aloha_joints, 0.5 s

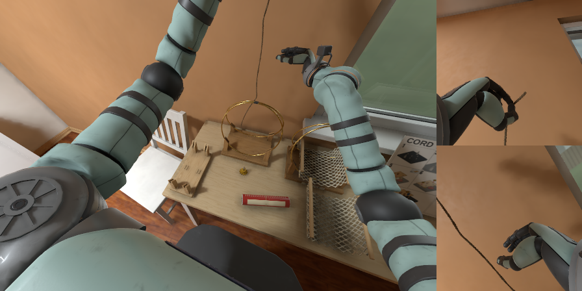R joints 60 13 -21 80 43 -41 99, 643 62 1266, 25 96 -10, 97 -24 9, 19, tips 13 24 105, 17 55 105, 3 55 106. L joints 84 30 -14 82 22 -62 89, 652 119 1556, 86 -48 -19, -44 -47 -77, 0, tips 15 -33 91, 16 -43 92, 5 -38 53. Torso joints 339. Base. Head 24 49. Camera 87 33 1464, 57 27 -78, 40 -91 -2
[1.472, 0.515, -0.236, 1.428, 0.381, -1.080, 1.559, 0.00, 0.015, -0.033, 0.091, 0.016, -0.043, 0.092, 0.005, -0.038, 0.053, 1.043, 0.224, -0.374, 1.402, 0.744, -0.714, 1.735, 0.24, 0.013, 0.024, 0.105, 0.017, 0.055, 0.105, 0.003, 0.055, 0.106, 0.339, 0.000, 0.000, 0.000, 0.416, 0.851]

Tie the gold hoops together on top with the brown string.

[1.472, 0.516, -0.236, 1.428, 0.382, -1.079, 1.558, 0.00, 0.016, -0.040, 0.087, 0.018, -0.036, 0.088, 0.005, -0.038, 0.053, 1.043, 0.225, -0.379, 1.401, 0.735, -0.713, 1.745, 0.23, 0.013, 0.024, 0.105, 0.017, 0.055, 0.105, 0.003, 0.054, 0.105, 0.339, 0.000, 0.000, 0.000, 0.416, 0.851]
